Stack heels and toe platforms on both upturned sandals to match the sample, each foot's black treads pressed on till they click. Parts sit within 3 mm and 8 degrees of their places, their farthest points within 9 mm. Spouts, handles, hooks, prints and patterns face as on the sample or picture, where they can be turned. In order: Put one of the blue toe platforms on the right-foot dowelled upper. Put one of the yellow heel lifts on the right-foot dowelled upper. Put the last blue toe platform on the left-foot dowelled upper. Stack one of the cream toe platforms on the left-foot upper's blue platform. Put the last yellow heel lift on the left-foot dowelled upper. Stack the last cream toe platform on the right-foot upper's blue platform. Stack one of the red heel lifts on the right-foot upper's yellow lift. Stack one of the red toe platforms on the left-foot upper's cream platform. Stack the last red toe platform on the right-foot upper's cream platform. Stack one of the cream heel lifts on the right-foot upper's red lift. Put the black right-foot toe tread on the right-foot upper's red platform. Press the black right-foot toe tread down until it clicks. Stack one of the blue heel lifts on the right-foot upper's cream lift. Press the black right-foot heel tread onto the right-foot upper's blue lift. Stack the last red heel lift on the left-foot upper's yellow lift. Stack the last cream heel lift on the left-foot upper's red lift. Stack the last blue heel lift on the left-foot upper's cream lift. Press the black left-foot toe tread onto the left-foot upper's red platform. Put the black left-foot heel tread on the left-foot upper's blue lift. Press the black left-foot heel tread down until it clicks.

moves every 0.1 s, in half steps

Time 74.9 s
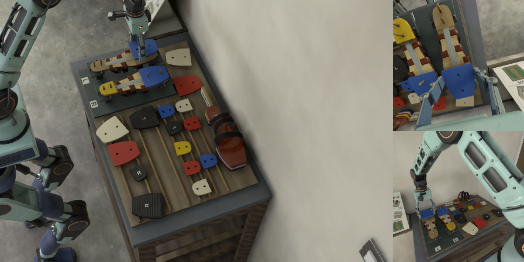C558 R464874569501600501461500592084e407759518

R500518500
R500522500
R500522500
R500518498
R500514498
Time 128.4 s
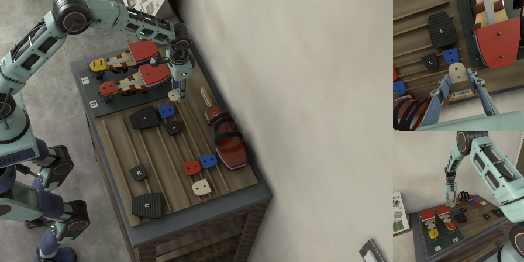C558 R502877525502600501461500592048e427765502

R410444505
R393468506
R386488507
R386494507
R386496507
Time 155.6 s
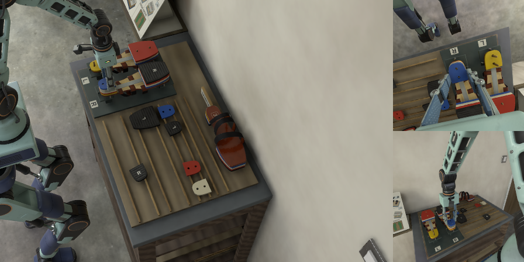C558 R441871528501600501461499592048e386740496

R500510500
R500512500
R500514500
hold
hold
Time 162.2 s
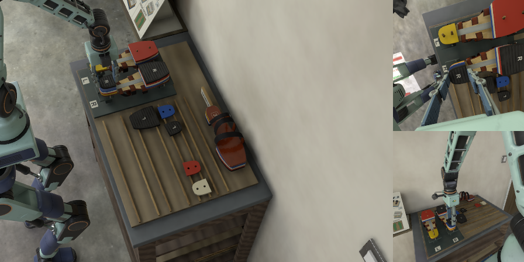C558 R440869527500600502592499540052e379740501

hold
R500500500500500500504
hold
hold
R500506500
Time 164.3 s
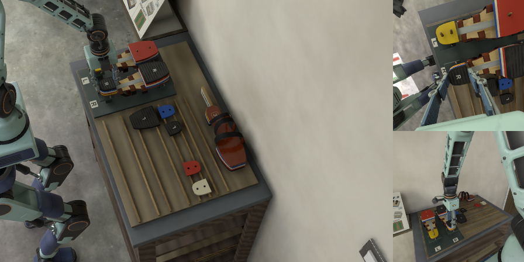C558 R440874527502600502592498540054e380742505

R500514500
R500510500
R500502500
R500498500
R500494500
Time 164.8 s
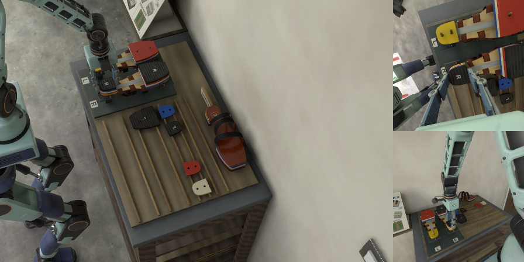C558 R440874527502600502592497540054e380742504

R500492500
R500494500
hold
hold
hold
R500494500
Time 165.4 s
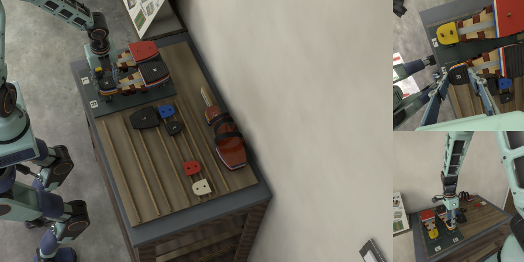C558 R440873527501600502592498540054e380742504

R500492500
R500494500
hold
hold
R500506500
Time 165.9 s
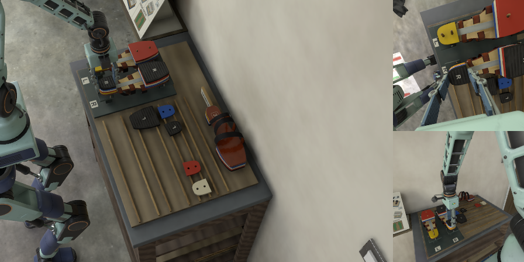C558 R440872527501600501592499540054e380741504

R500514500500500498510
R500512500500500500500
hold
hold
hold
hold
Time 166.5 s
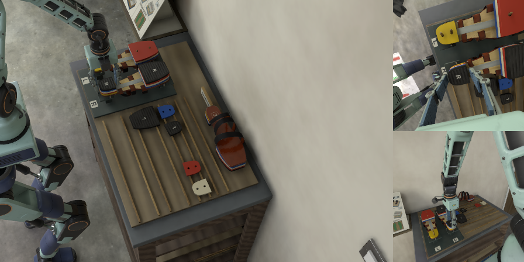C558 R440874527501600502592498540064e380742505

R502482500
R507466495
R532462472
R562468447500502500500
R579488430500504500500
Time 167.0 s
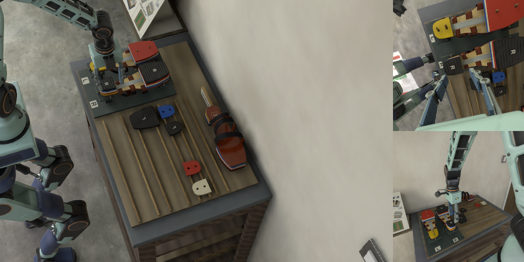C558 R447867521501600502592498540064e381740500

R587512425500504500500
R589526424498504500500
R589530424
R589530424500504498500
R585528427500504498500
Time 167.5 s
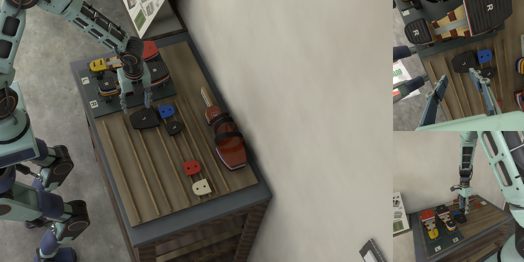C558 R471872500500600501593499537064e402748504

R587528425500504498500
R587530426e582548494
R585530427500504498500
R589530424
R589530424500504498500
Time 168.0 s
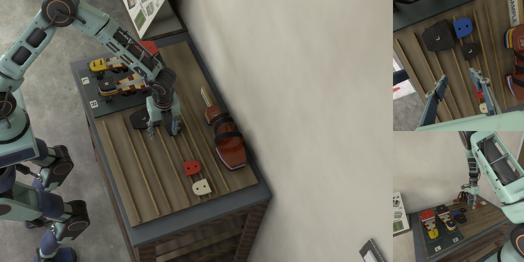C558 R495881479500600501594500534064e425762501

R585528427
R585528427500504498500
R580526432
R560520449500502498500
R539512467
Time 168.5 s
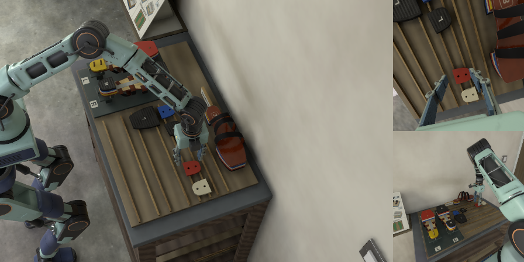C558 R516888460500600501595500531064e443779489

R518504487
hold
hold
hold
R500500500
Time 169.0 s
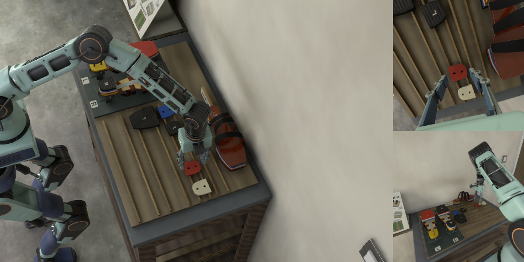C558 R519889459501600500595499531064e444781488

hold
R500508500
R500520500
R500528500
R498526500
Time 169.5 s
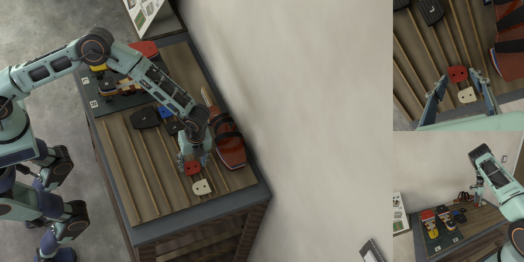C558 R519893459501600500595499531064e445783488

R498518500
R500512500
R502506500
hold
hold
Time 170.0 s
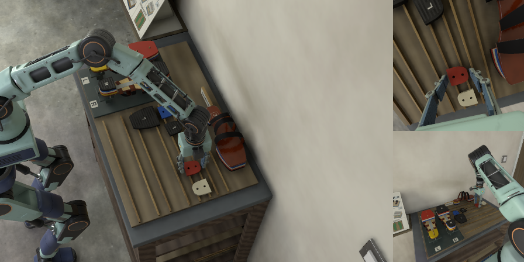C558 R519895459501600500595499531064e446784487

R500500500500500500485
hold
hold
hold
hold
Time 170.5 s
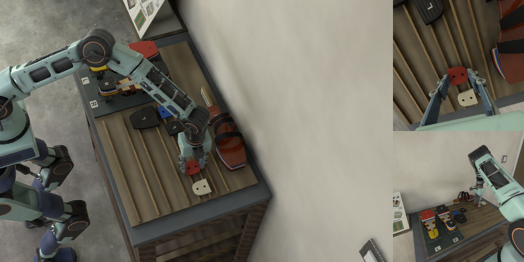C558 R519895459501600500595499531052e446784487

hold
R494484503500496500500
R488466512500488500500
R466454536500464500500
R442456563498440500500e445432536
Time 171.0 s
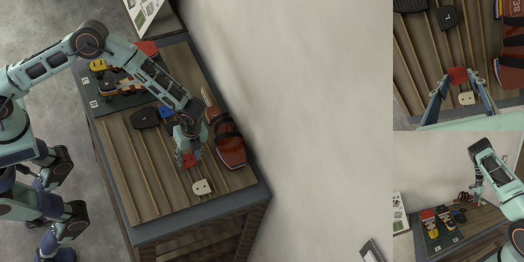C558 R513888464501600500587499549052e442777489

R428460577498426500500e435426535
R421464584500420502500e431426526
R419468585500418502500e430432518
R419470585500418502500
R419470585500418502500
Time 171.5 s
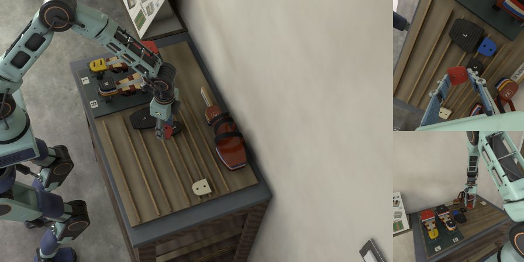C558 R492879487502600500529499596052e422758496

R421468582500420502500
R421468584500418502500
R423470582498420502500
R421470584498420502500
R421470582500420502500
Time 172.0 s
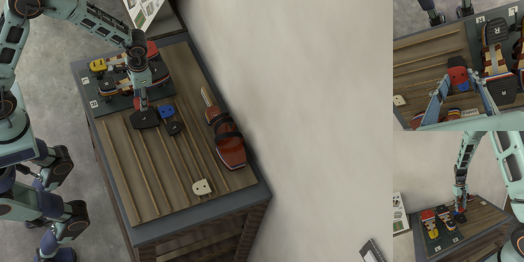C558 R469870510501600500453501588052e404745495

R421474582500418502500
R423482582500420502500
R421490584500420502500
R423496582500420502500
R419500583500418502500
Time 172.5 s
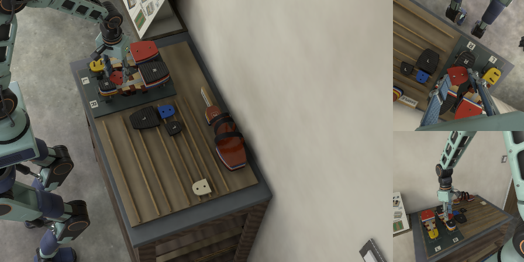C558 R447866533501600500404501529052e392740493

R423502582500420502500
R423508582500422502500
R429512575500428502500
R445512558500444502500
R466508538500464500500
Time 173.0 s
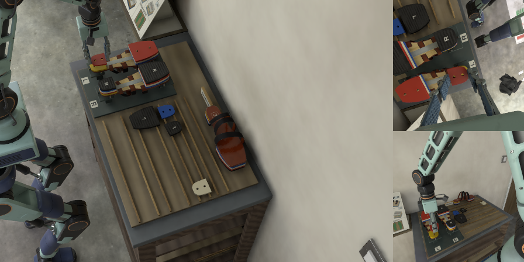C558 R429869552501600499406501466052e390741498

R485504517502482500500
R495502505502494502500
hold
hold
R500506500
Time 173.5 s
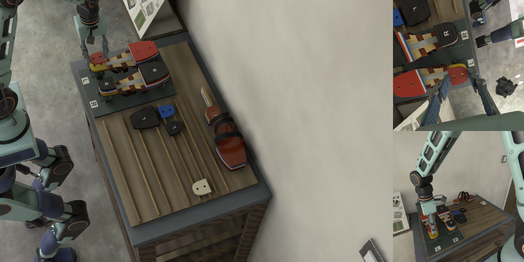C558 R428869554501600500408501461052e390742499

R500510500e497502509
R500512500
R500510500502500500500
R502508500
R500510500
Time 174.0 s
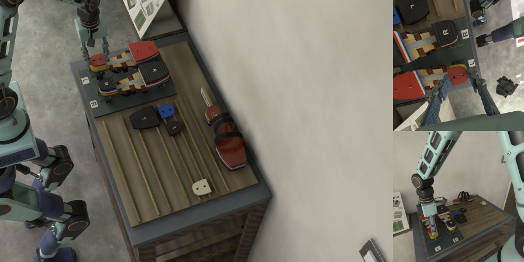C558 R428872554501600501408501461052e390742500

R500516500
R500520500
R500524500500500500497
R500520500
R500512498500500500505
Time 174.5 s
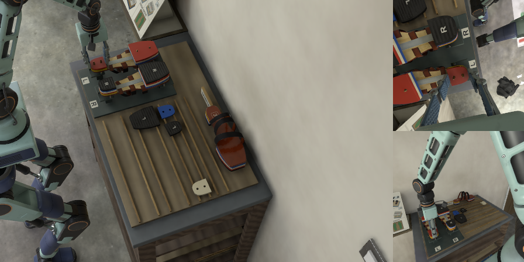C558 R428877554501600501408501461053e392744503

R500504498
hold
hold
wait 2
R500500500500500500510
hold
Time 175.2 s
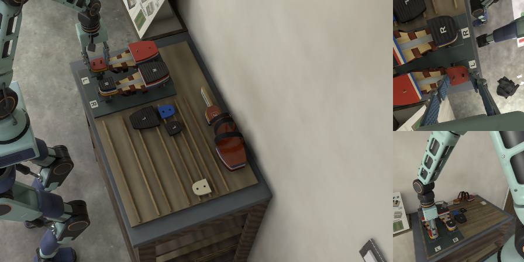C558 R428877554501600501408501461056e392744503

hold
hold
hold
hold
R500480500
R505462495500502500500
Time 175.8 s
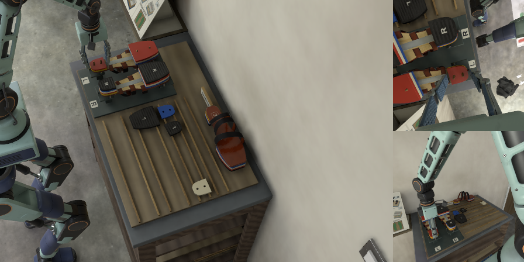C558 R428874554501600501408501461064e392743502

R527454469500512500497
R553456440500524500500
R572470419500532502500
R580488409500536502500
R584500407498538500500
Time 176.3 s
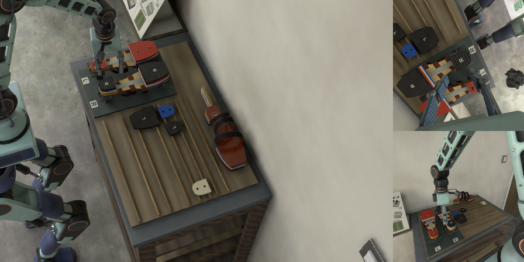C558 R445867534500600502401500486061e392740492

R584500407498538498500
R584502407498538498500
R583508405500538500500
R582516409500538500500
R580522409498536498500
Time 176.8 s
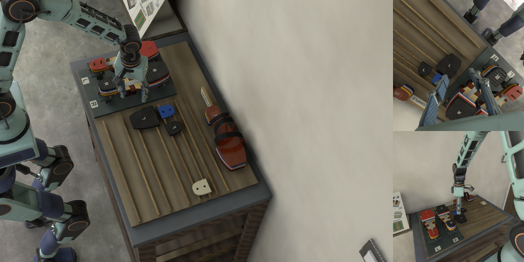C558 R468869508500600501403500523061e402743488

R582526407498536498500e555526501
R580526409500536498500
R582526409500536498500
R580526409500536498500
R580526411500538498500
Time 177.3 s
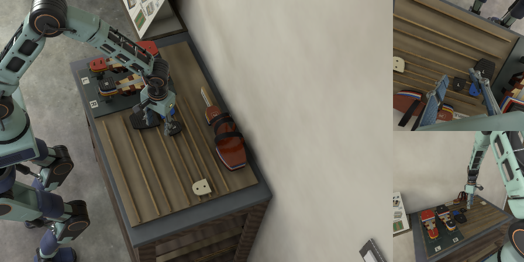C558 R491876483500600501417500555061e419752485

R580526409498538498500
R580526409498536498500
R580526409500536498500
R584528407500536498500
R580528411500536498500
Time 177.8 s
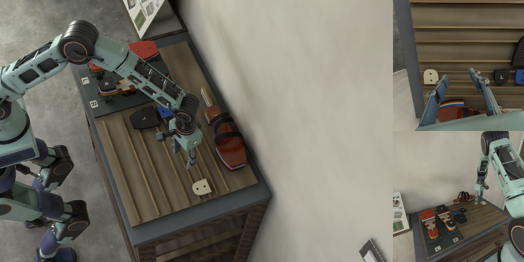C558 R513884458500600500441500580061e437768477

R578526412500536498500
R575524414500534498500e550582459
R554518438500524498500
R534512464500514498500
R517504481500508498500
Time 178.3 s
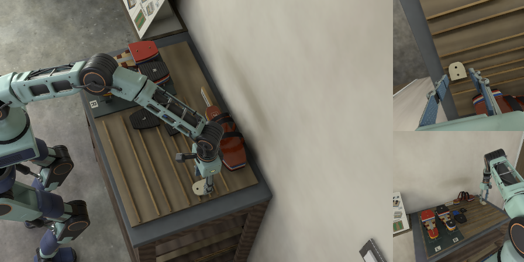C558 R528889440500600501461500592061e450787467

hold
hold
R500500502
R502502502
R502512502
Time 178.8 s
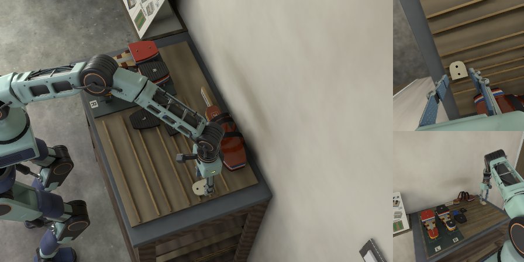C558 R528889440501600500462500592061e450788466

R500524502
R500528500
R500522500500498498500
R500514500
R500508500500500500500
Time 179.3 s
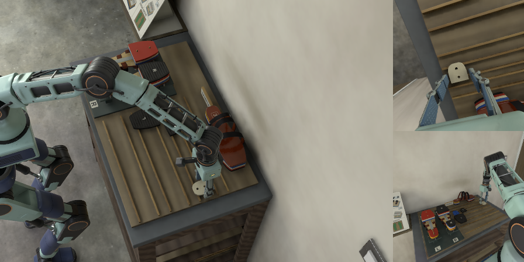C558 R528895441501600500461500592061e451790466

R500504500
hold
R500500500500500500484
R500500500
hold
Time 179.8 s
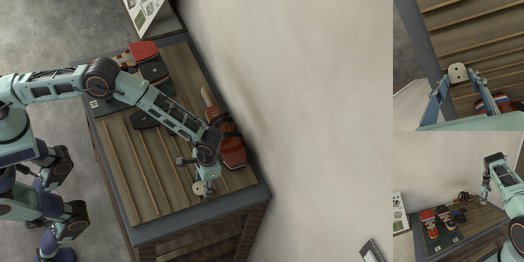C558 R528895441501600500461500592051e451791466

hold
hold
hold
hold
R500500500500500500496
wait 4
R497482505
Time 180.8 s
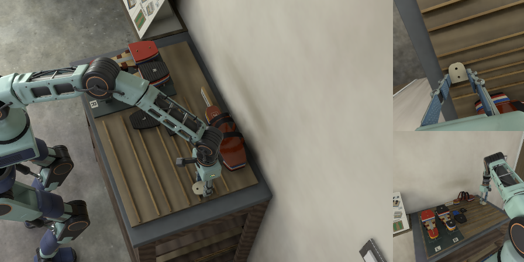C558 R528895441501600500461500592048e451791466

R488466514
R464456541
R442460567
R429464583
R424470590
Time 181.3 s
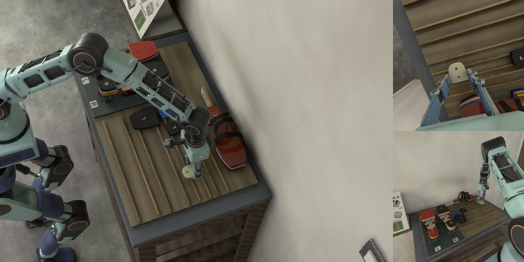C558 R517885454502600500461501592048e442773476

R420474593e441434561
R420474591
R424474588
R422474592
R422476590
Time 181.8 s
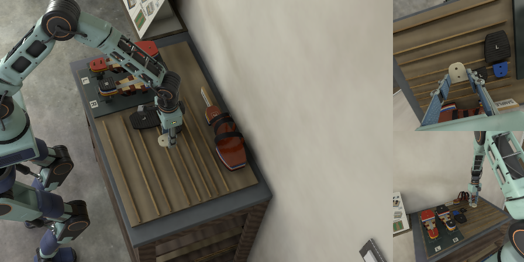C558 R495878479502600500461500592048e424756489

R422474590
R422474590
R422474590
R422474592
R424476588
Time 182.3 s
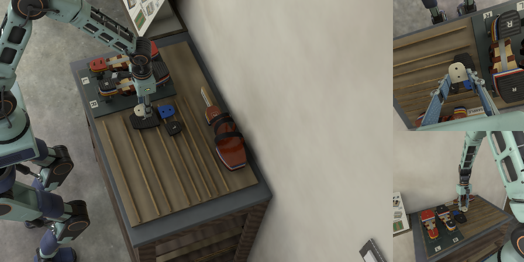C558 R474871504502600500461500592048e404746495

R422478590
R424480590
R420486593
R422494592e456494518
R422500592
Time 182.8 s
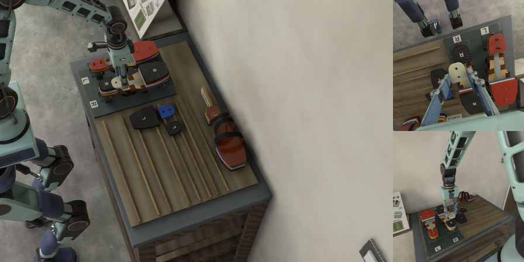C558 R452866529501600501461500592048e390741498

R420502593
R426504588
R429510583
R446512564
R466510538
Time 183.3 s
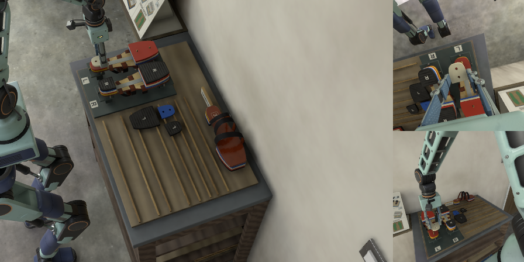C558 R432868552501600500461500592048e383742505

R485506517
hold
R500500500500502500500
hold
hold
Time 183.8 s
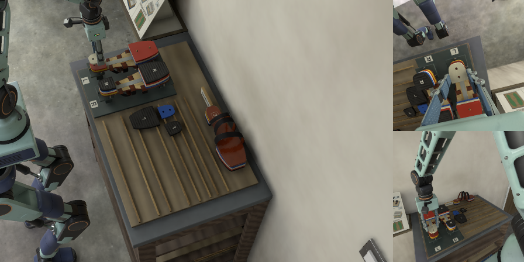C558 R430869554501600501462500593048e382743506

R502506502
R502510502502500500500
R502512502
R500510500
R500510498
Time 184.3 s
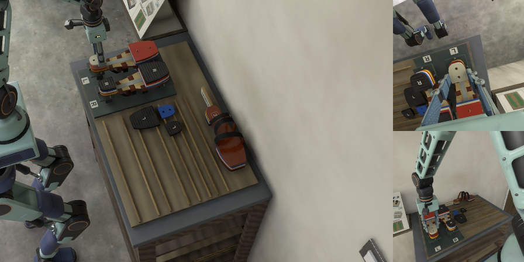C558 R430872555501600502462499593048e383743507

R500512498
R500514500
R500518500
R500516500
R500510500
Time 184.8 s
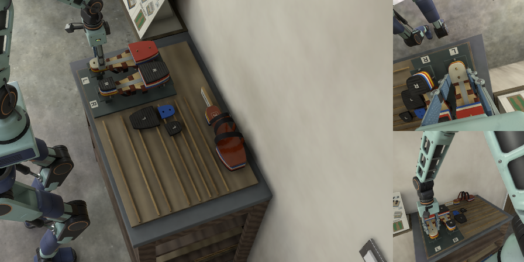C558 R430876555501600501462499593048e384745509

hold
hold
hold
R500500500500500500513
hold
hold
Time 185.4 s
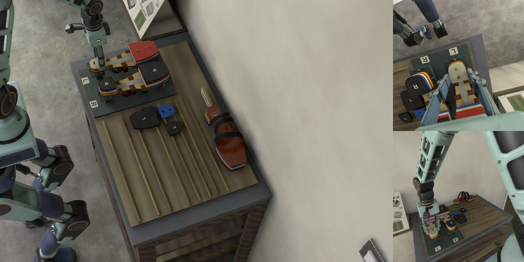C558 R430876555501600502462499593057e384745509

hold
hold
hold
R504482497
R515462491
R546456472
